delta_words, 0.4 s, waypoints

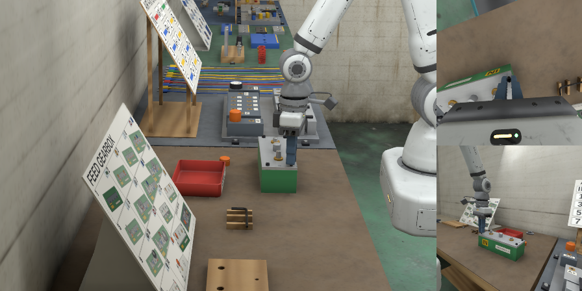R 179 586 1617, 0 100 0, -23 0 -97, 9. Base. Camera 672, 0 33 95, 100 -1 0

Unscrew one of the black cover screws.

R down 2 tipaway 0 close 9 B500500500
